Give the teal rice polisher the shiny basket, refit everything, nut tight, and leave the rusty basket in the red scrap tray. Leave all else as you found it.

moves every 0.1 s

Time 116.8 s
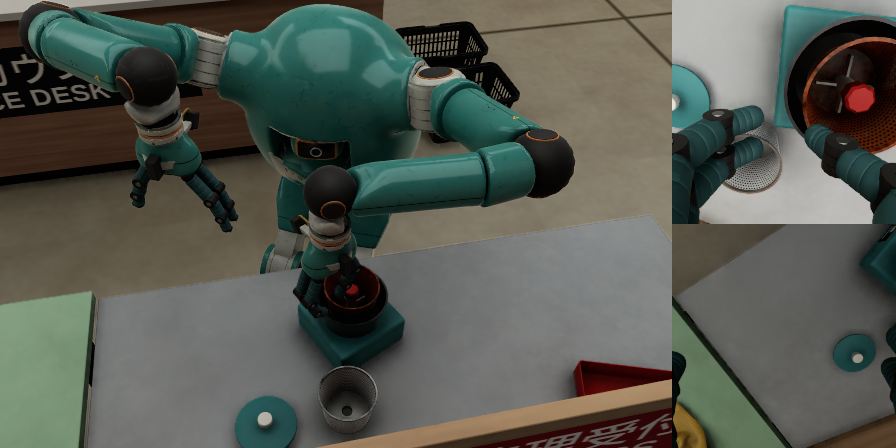C548 R444667407500600500597500474126t500425646i512574647m488574647e392626459 L501703393499600499579501562027t500522645i512479647m488479647e572645408

L524500531501514499500e526497511
L519500526501513499500e521497510
L515499519501512499500e516498508
L508500510501508500500
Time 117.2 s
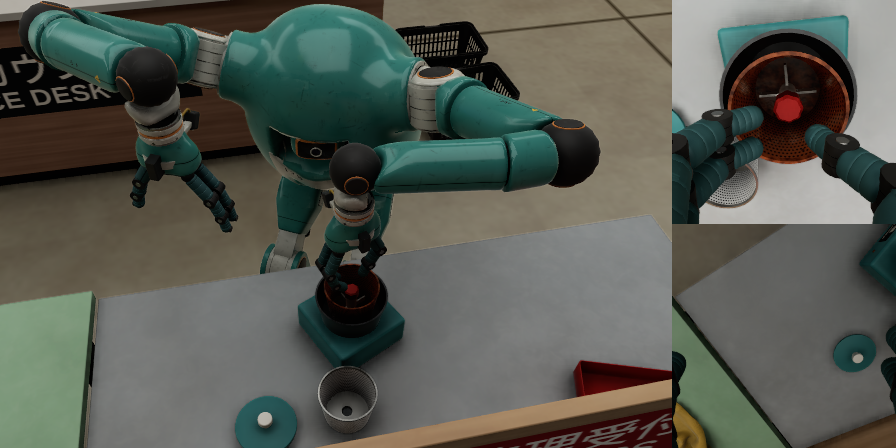C548 R444667407500600500597500474126t500425646i512574647m488574647e392626459 L509703403500600500589500545027t500523645i512479647m488479647e582645413

L502500503
hold
hold
L500508500500505500500
L501517500500510500500
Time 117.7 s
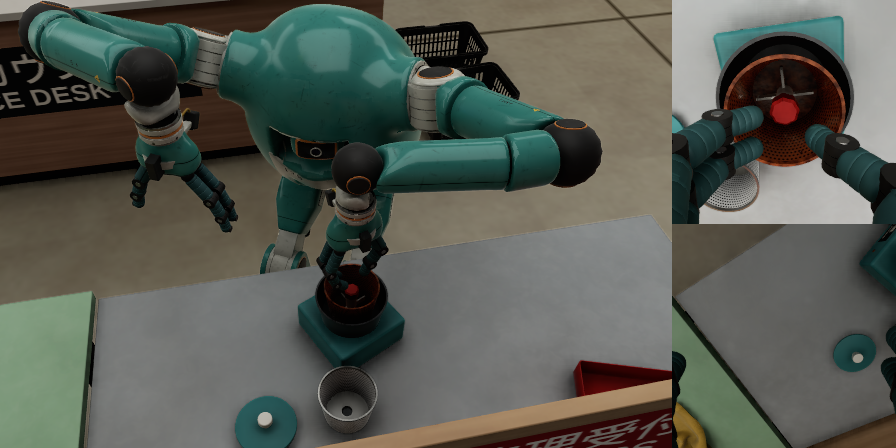C548 R443667407500600500597500474126t500425646i512574647m488574647e392626459 L509704403500600500591500542027t500523645i512479647m488479647e583645413

L501521500500510500500
L500520499500508500500
L500516500500505500500
L500512500
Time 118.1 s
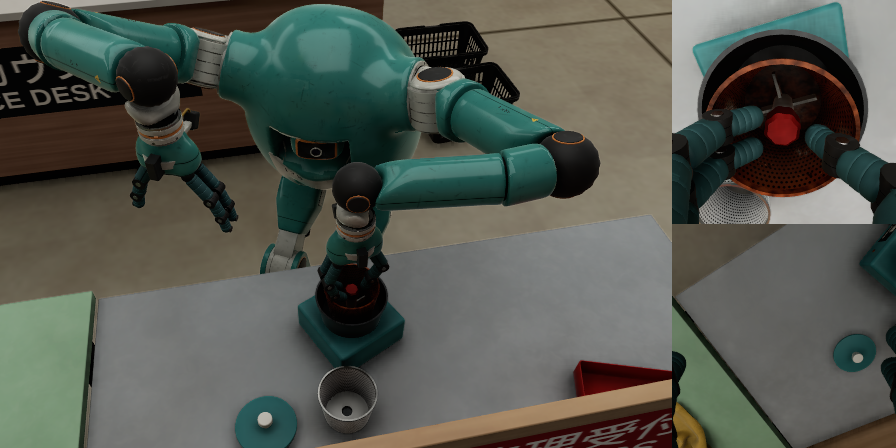C548 R444667407500600500597500474126t500425646i512574647m488574647e392626459 L509713403500600500595500530027t500523645i512479647m488479647e583649412

L500506500
hold
hold
Lt500495500i500505500m500505500
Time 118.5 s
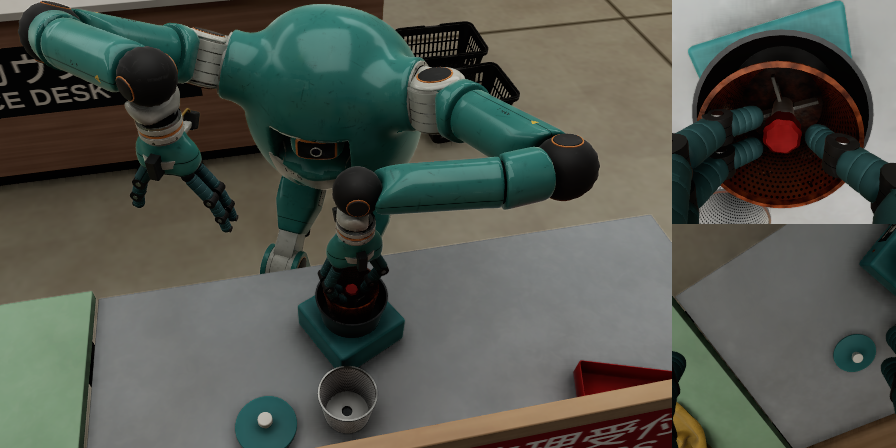C548 R444667407500600500597500474126t500425646i512574647m488574647e392626459 L509714403500600500595500530027t500522645i512479647m488479647e583650411

hold
Lt500495500i500505500m500505500
Lt500495500i500505500m500505500
Lt500496499i500503499m500503499
Lt500490496i500508497m500507497
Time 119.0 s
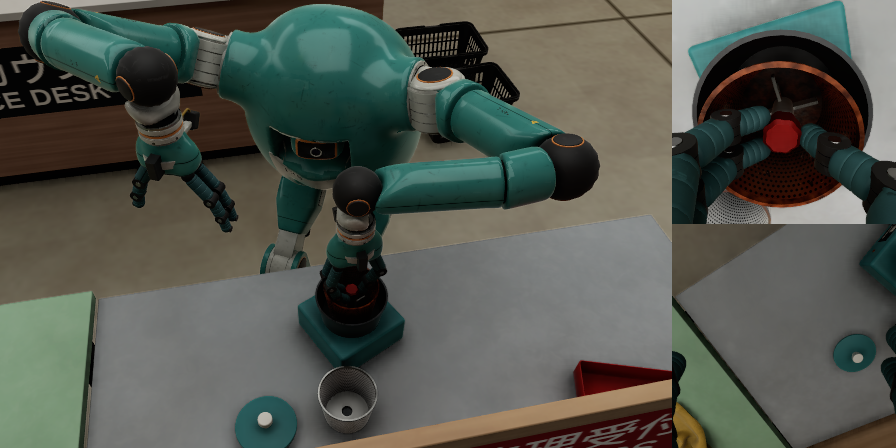C548 R444667407500600500597500474126t500425646i512574647m488574647e392626459 L509714403500600500595500530016t500517645i512484647m488485646e583650411

Lt500483492i500513495m500512495
Lt500482491i500514494m500513494
L500500500t500481492i500515494m500513495
Lt500482492
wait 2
L500499500500477500500
L499499500500455500500e498494501
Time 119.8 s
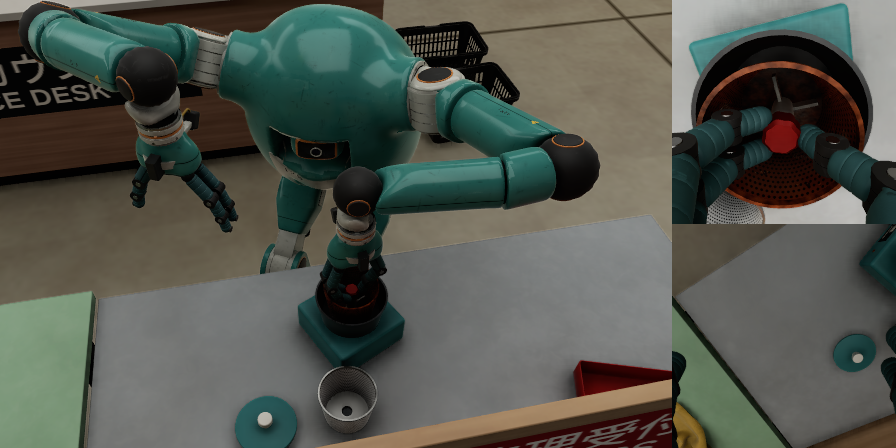C548 R444667407500600500597500474126t500425646i512574647m488574647e392626459 L509714404500600500590500543014t500516645i512484646m488486646e583650411

L499500500500447500500t500485493i500513495m500511496
L499499500500446500500t500485494
L499499500500446500500t500482493i500514495m500512496e498494501
L498500500500445500500t500480491i500515494m500514495
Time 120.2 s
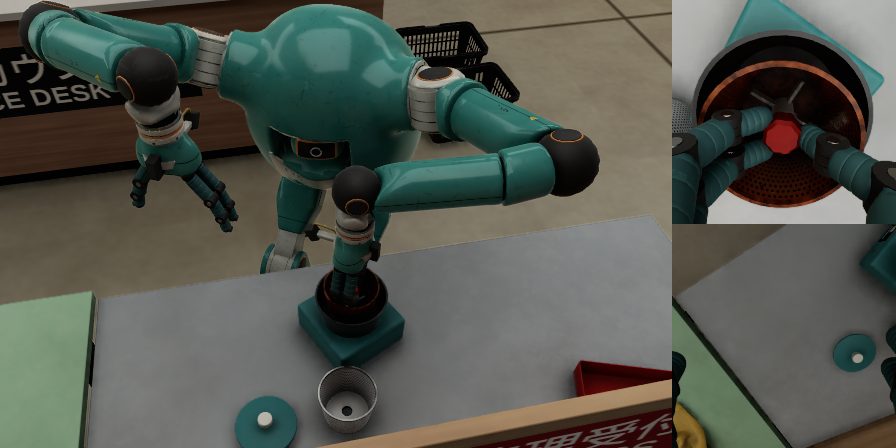C548 R444667407500600500597500474126t500425646i512574647m488574647e392626459 L509714404500600500531500595015t500517645i512485646m488486646e582647412

L498500500500445500500t500482492i500513495m500512496e498494501
L498500499500446501500t500480491i500515494m500513495
L498499499500446501500t500479490m500514494
L499499499500446501500e499494502
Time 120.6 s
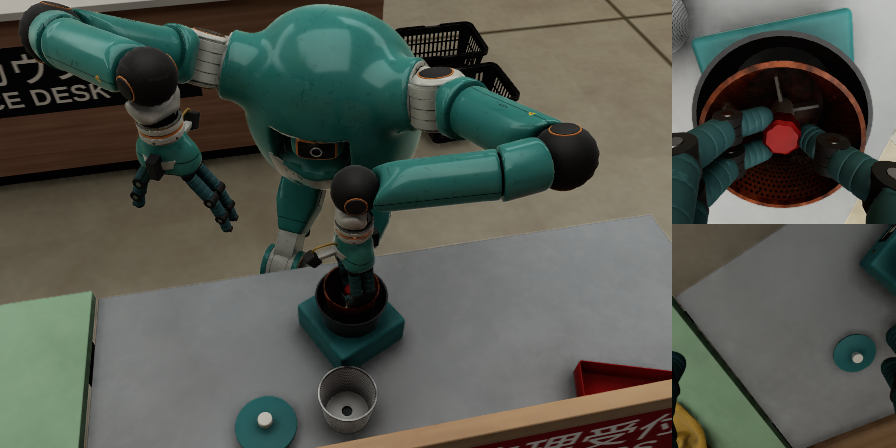C548 R444667407500600500597500474126t500425646i512574647m488574647e392626459 L509714404500600500451500587014t500517645i512485646m488486646e582646412

L499500499500446500500i500516493
L499500498500445500500
L499499498500445501500e498494502
L499499498500446501500
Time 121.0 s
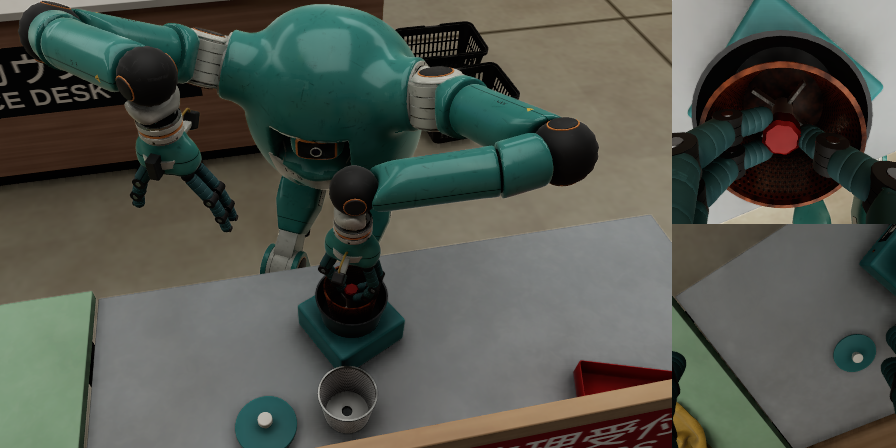C548 R444667407500600500597500474126t500425646i512574647m488574647e392626459 L508714404500600500403500524014t500516645i512485646m488486646e581643413

L499500498500446500500
L499499498500446500500e498495501
L500499498500445501500
L500500498500445501500e500493503
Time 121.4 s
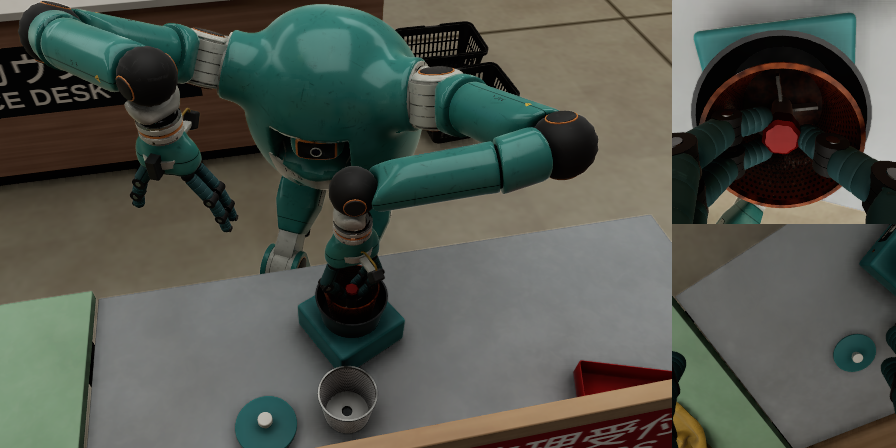C548 R444667407500600500597500474126t500425646i512574647m488574647e392626459 L508714403500600500416500445014t500516645i512485646m488486646e580641413

L501499498500446500500
L501499498500446500500
L501500498500446500500e499493503
L501499499500445500500
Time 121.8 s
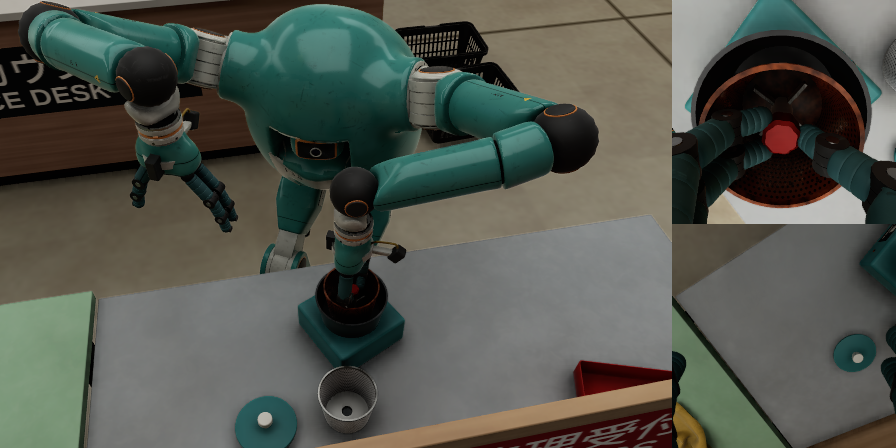C548 R443667407500600500597500474126t500425646i512574647m488574647e392626459 L508714403500600500482500402014t500516645i512484646m488486646e580638414

L501499499500446500500
L501499499500446500500
L501498500500445500500e498492503
L501498500500445500500
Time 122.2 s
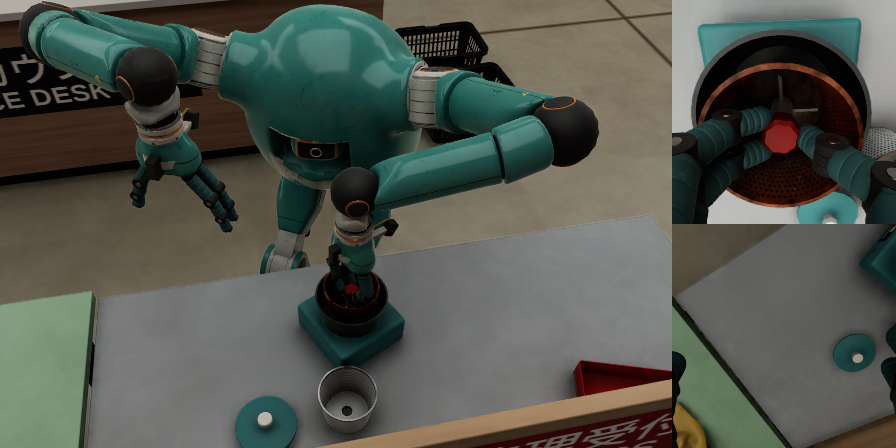C548 R444667407500600500597500474126t500425646i512574647m488574647e392626459 L509714403500600501560500420014t500516645i512484646m488486646e579636415

L501498500499446500500
L501498500499450500500e499492504
L500498500500469500500
L500498500500489500500
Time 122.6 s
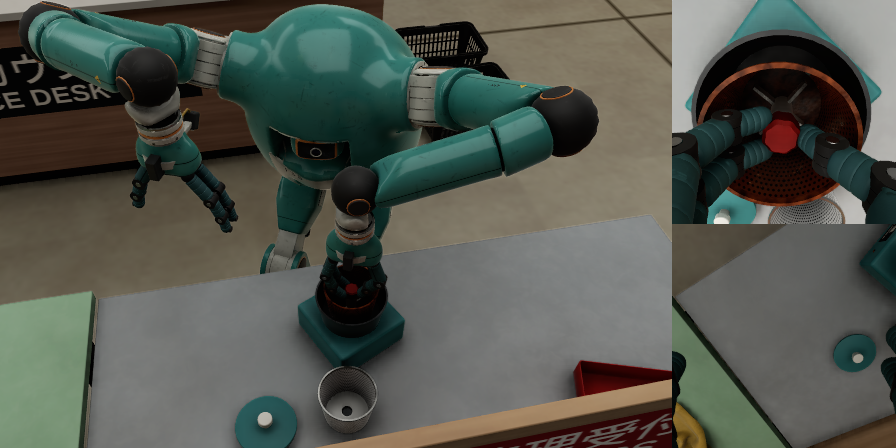C548 R443667407500600500597500474126t500425646i512574647m488574647e392626459 L509714403501600500597499475014t500516645i512484646m488486646e579633417

hold
hold
L500500500
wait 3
L500499500t500483492i500514494m500512495
L500498500t500493497i500506498m500505498
L500497500t500501500i500499500m500499500
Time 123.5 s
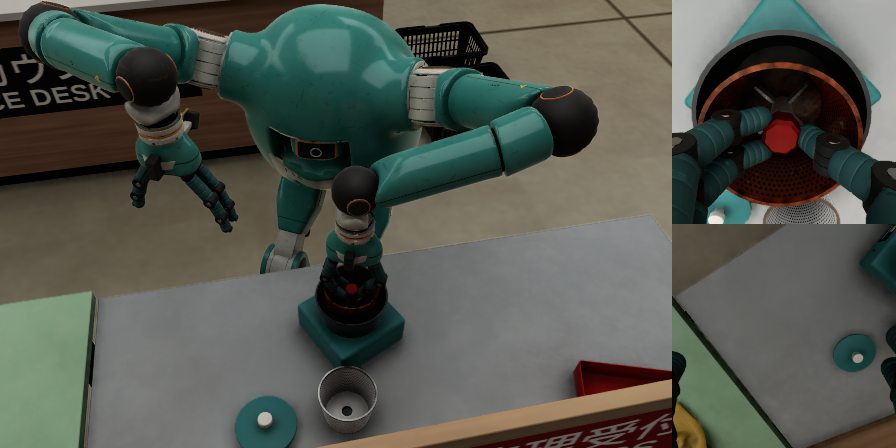C548 R443667407500600500597500474126t500425646i512574647m488574647e392626459 L509714403500600500597500476016t500517645i512484646m488485646e579633417

L500497500500504500500t500502500i500498500m500498500
L500497500500523500500t500503500i500497500m500497500
L500498500500543500500t500503500i500497500m500497500
L500499500500552500500e501505498
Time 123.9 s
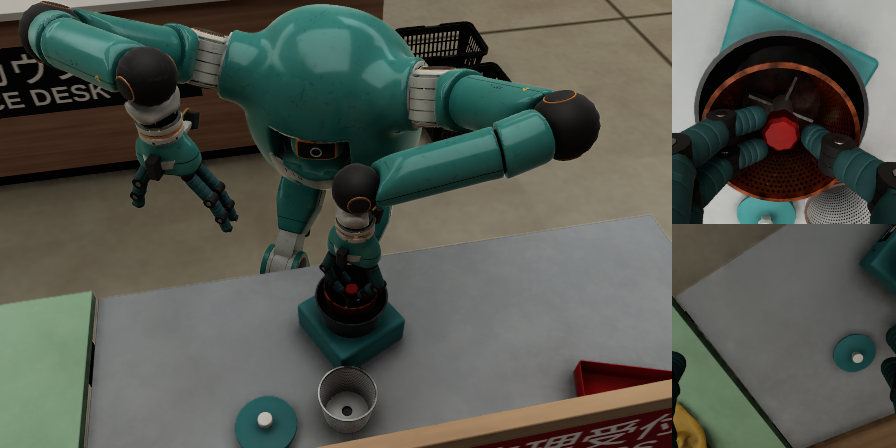C548 R444667407500600500597500474126t500425646i512574647m488574647e392626459 L509713403500600500578500438023t500521645i512480647m488482646e580635416

L499500499500553500500
L499500500500554499500t500501500i500499500m500498500
L500500500500554499500t500501500i500499500m500498500e500504498
L499500500500555500500m500498500
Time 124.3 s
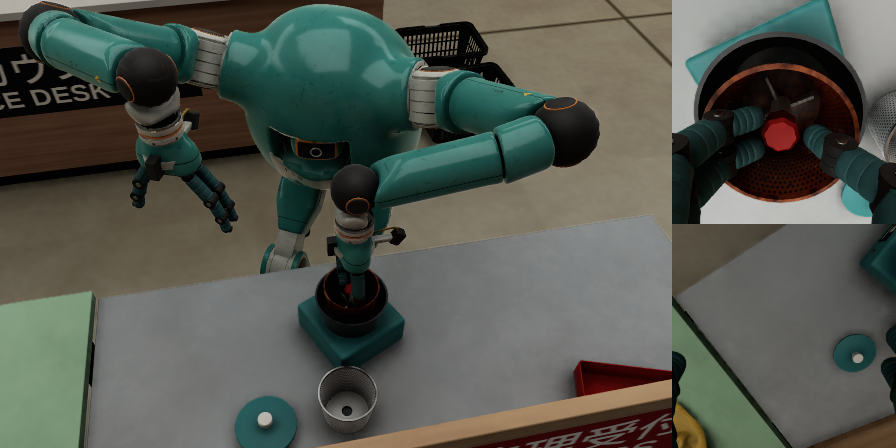C548 R443667407500600500597500474126t500425646i512574647m488574647e392626459 L509713403500600500508500400026t500522645i512479647m488480646e580637415

L499500500500554500500t500501500
L500500500500554500500
L499500500499554500500e501503499
L499500501499554500500
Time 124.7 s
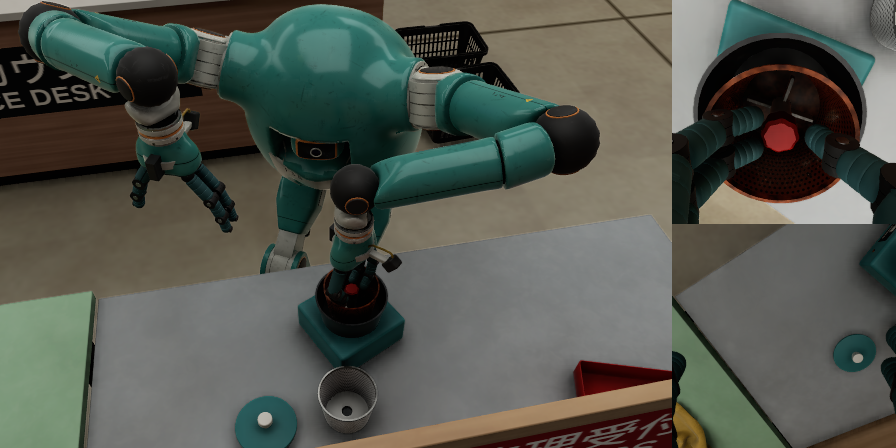C548 R444667407500600500597500474126t500425646i512574647m488574647e392626459 L508713403500600500433500426027t500523645i512479647m488479646e580640414

L499500501500554500500
L500501500500554499500
L500500500500554500500e500503499
L500500501500554500500
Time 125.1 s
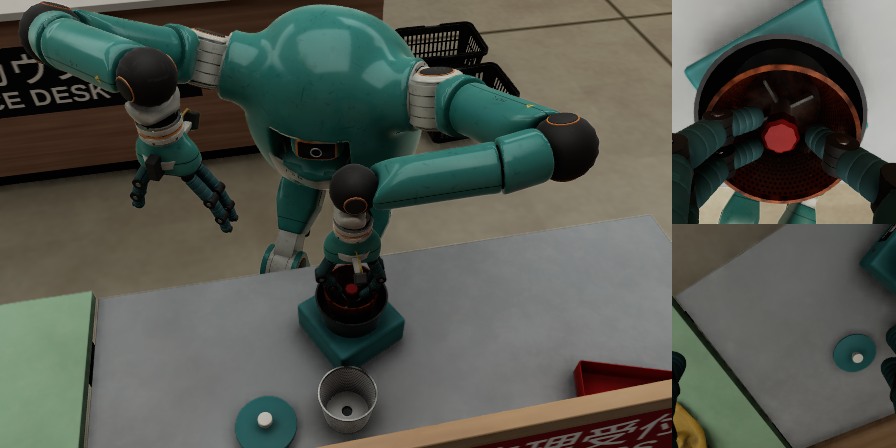C548 R444667407500600500597500474126t500425646i512574647m488574647e392626459 L508713403500600500400500499027t500523645i512479647m488479646e581642413

L500500501500554500500
L501501501500554500500e501504499
L500500501500554500500
L500499501499554500500
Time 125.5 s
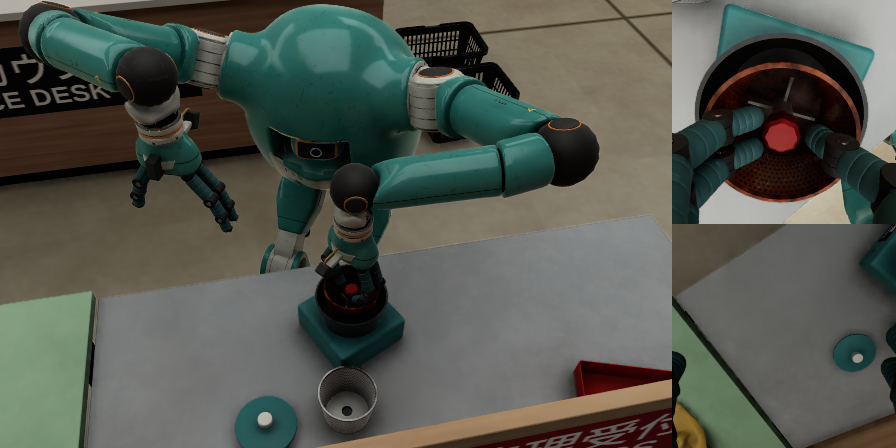C548 R444667407500600500597500474126t500425646i512574647m488574647e392626459 L508713404500600500431500572027t500523645i512479647m488479646e581644413

L501500500499554500500
L501501500500554499500e501503499
L501501501500554499500
L500500500500555500500
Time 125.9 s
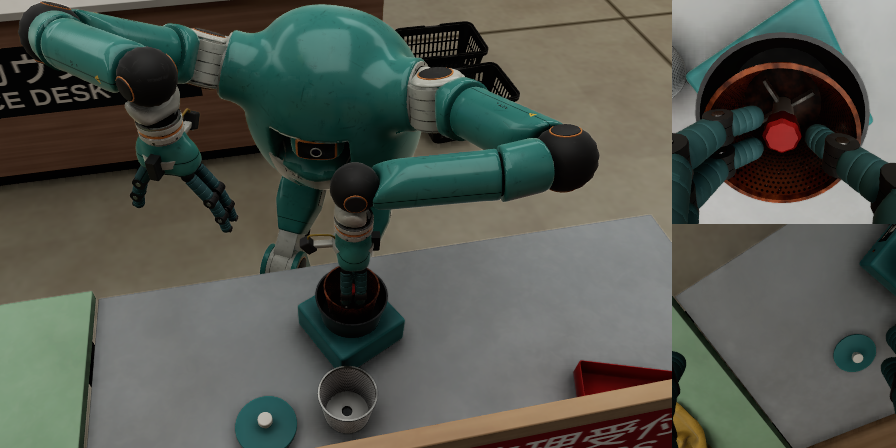C548 R443667407500600500597500474126t500425646i512574647m488574647e392626459 L508713404500600500506500600027t500523645i512479647m488479646e582646412

L501500500500554500500e501505499
L501500500500554500500
L501501500500554500500e501502500
L501502499500554500500
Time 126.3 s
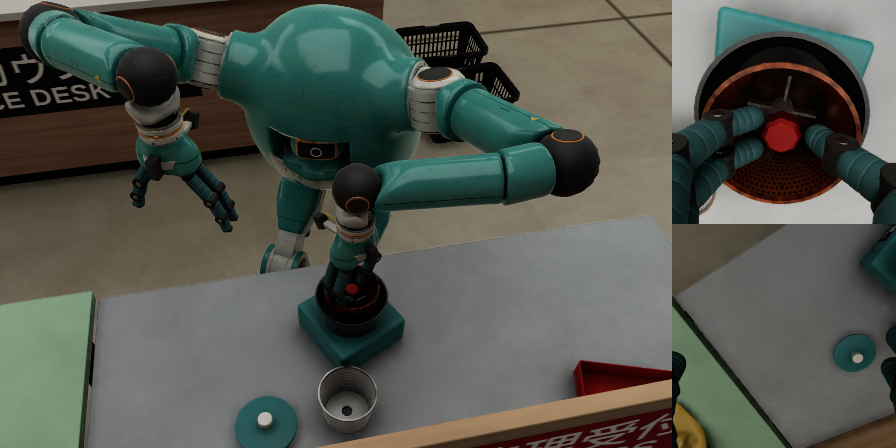C548 R444667407500600500597500474126t500425646i512574647m488574647e392626459 L509713404500600500577500564027t500523645i512479647m488479646e583648412

L500501499500550500500t500496500i500504500m500504500
L500501499500532500500t500495500i500505500
L500501500t500495500i500505500m500505500
Lt500495500i500505500m500505500
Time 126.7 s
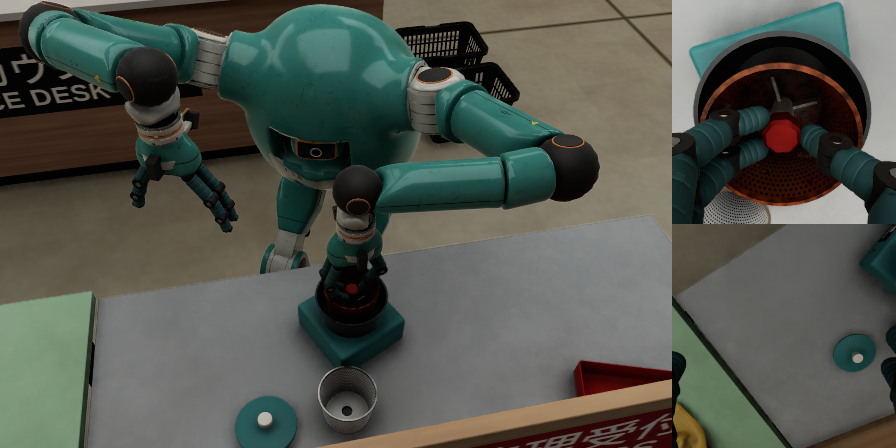C548 R444667407500600500597500474126t500425646i512574647m488574647e392626459 L509714404500600500595500530019t500518646i512483647m488483646e583650411

L500500500499496500500t500499500i500501500m500501500
L500500500500477500500t500493497i500505498m500504498
L500501501500457500500t500487494i500510496m500509496e497494501
L499500501500448500500t500483492i500513494m500512495
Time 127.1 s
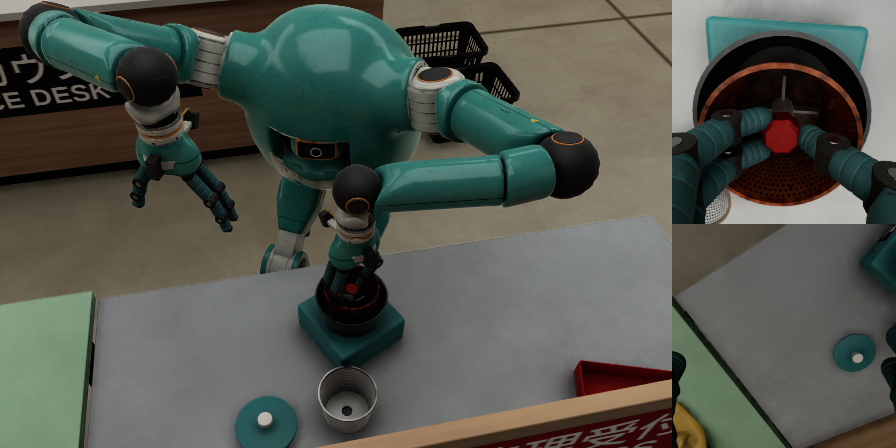C548 R444667407500600500597500474126t500425646i512574647m488574647e392626459 L509714404500600500573500568015t500517645i512484646m488484646e583649412

L499500501500446500500i500512495
L499500500501446501500i500513495e498496501
L499499500500446501500m500511496
L499499500500446500500
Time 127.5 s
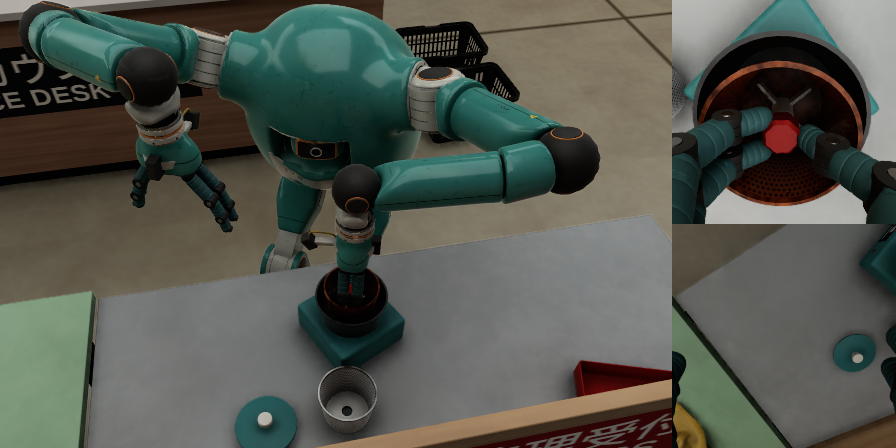C548 R444667407500600500597500474126t500425646i512574647m488574647e392626459 L509714404500600500501500600015t500516645i512485646m488485646e582647412

L498499500500446500500e497494501
L499499499500445500500
L499499499500445501500e499494502
L499499499500446501500
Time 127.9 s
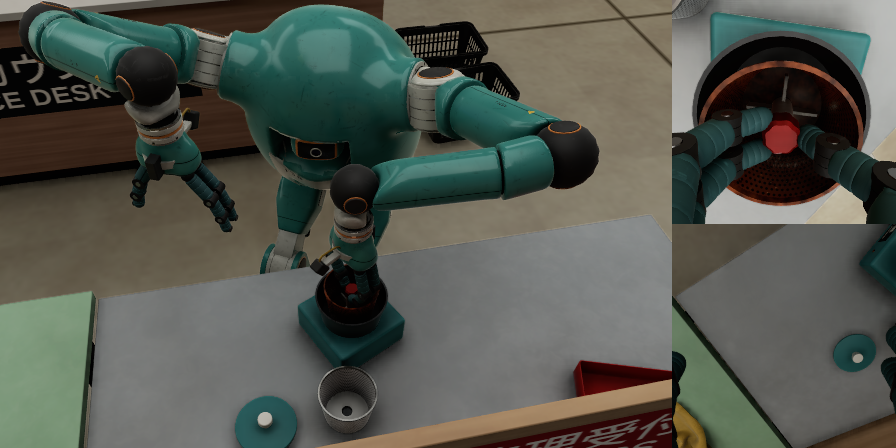C548 R444667407500600500597500474126t500425646i512574647m488574647e392626459 L508714404500600500427500569015t500516645i512485646m488485646e582645412

L499499499500446500500
L499499499500446500500e498494501
L499499499500446501500
L500499498500446501500e500493503
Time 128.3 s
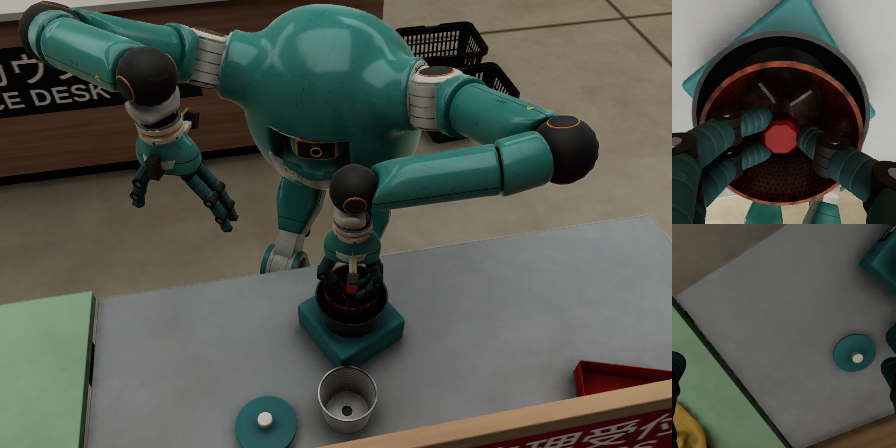C548 R444667407500600500597500474126t500425646i512574647m488574647e392626459 L508714404500600500400500494015t500516645i512485646m488485646e581643413

L500499498500446500500
L500499499500445500500
L500499499500445501500e500493503
L501499499500446501500
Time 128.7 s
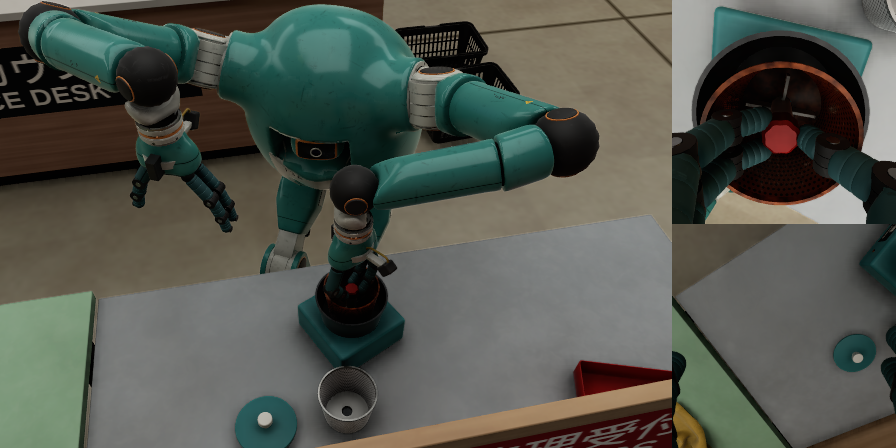C548 R444667407500600500597500474126t500425646i512574647m488574647e392626459 L508714403500600500437500423015t500516645i512485646m488485646e580640414

L501500499500446500500
L501500499500446500500e499494502
L501499500500446500500
L501499500500446500500
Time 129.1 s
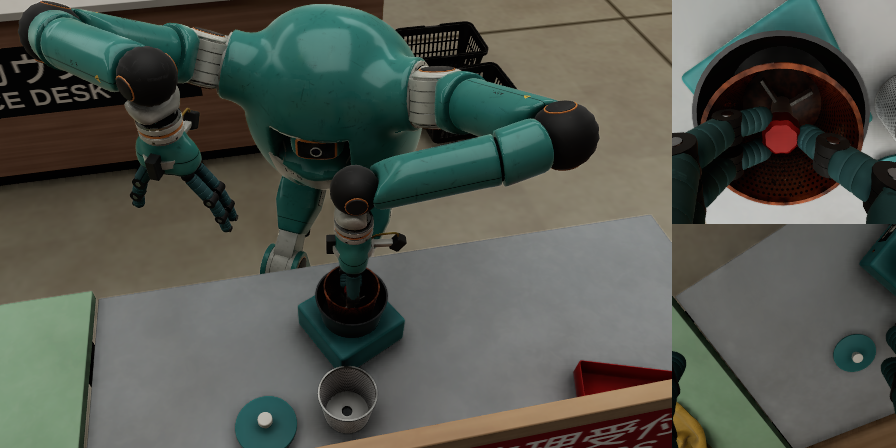C548 R444667407500600500597500474126t500425646i512574647m488574647e392626459 L508714403501600500513500401015t500516645i512485646m488485646e580638415

L501499500500445501500e499492504
L501498500500445501500
L501498500500446500500
L500498501500446500500
